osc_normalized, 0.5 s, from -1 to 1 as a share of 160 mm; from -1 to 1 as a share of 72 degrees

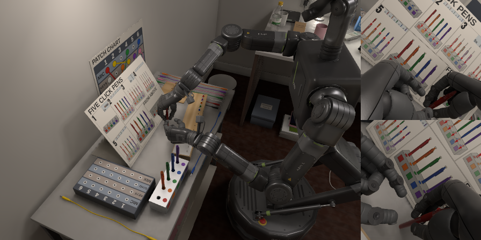R 618 54 849, 0 -1 -100, 96 26 0, 4, tips 15 37 125, 24 56 126, 6 55 126, -10 40 66, -21 39 60. L 589 109 884, 34 -91 -25, -93 -37 7, 11, tips 15 -28 124, 16 -65 126, 7 -43 74, -10 -40 66, -22 -39 59. Base. Camera 441 916 1695, 10 -71 -70, -99 -14 0

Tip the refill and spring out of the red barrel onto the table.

[0.003, 0.006, 0.001, 0.000, 0.000, 0.000, 1.00, 0.005, 0.039, -0.014, -0.002, -0.011, -0.009, 0.001, -0.005, -0.008, 0.000, 0.000, -0.018, 0.003, -0.002, -0.010, 0.000, 0.000, 0.000, 0.000, 0.000, 0.000, 0.78, 0.000, 0.000, 0.000, 0.000, 0.000, 0.000, 0.000, 0.000, 0.000, 0.000, 0.000, 0.000, 0.000, 0.000, 0.000, 0.000, 0.000, 0.000]
